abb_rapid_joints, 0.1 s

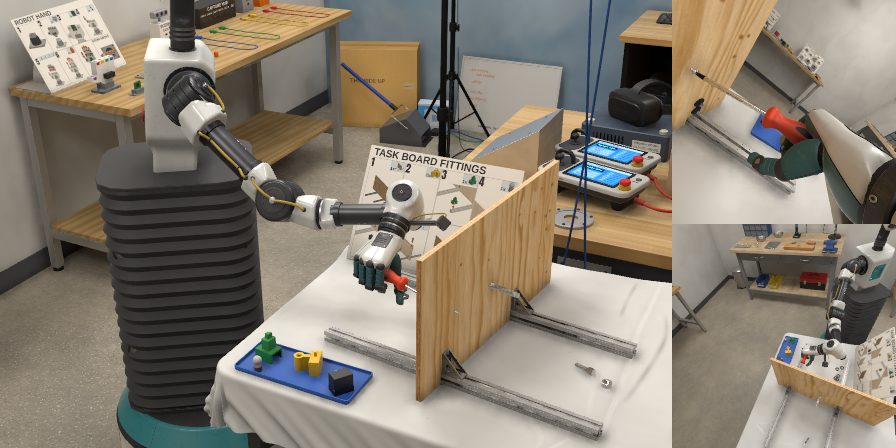R joints 46 35 50 -27 -105 94, 410 -666 869, -18 -22 -96, -57 -77 28, 0, tips 53 18 120, 18 28 95, 6 35 68, -9 34 62, -22 38 56. Torso joints 275. Base. Camera 180 -2319 1853, 8 90 -44, 99 -11 -3
MoveAbsJ [45.7,35.4,50.0,-27.3,-105.1,93.7], vmax, fine, tool0;
g_MoveTo 0.0;
Set_thumb [52.7,18.3,120.0];
Set_index [17.9,28.4,94.6];
Set_middle [5.9,35.1,68.4];
Set_ring [-8.7,34.4,61.9];
Set_little [-21.6,37.5,55.7];
Set_torso [274.9];
Set_base [0.0,0.0,0.0];

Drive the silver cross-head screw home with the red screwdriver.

MoveAbsJ [48.5,36.8,49.2,-19.0,-107.1,94.8], vmax, fine, tool0;
g_MoveTo 0.5;
Set_thumb [52.2,17.9,120.2];
Set_index [17.6,26.6,93.6];
Set_middle [5.8,36.2,64.8];
Set_ring [-8.5,36.9,56.4];
Set_little [-19.2,39.8,54.7];
Set_base [0.0,0.1,0.0];
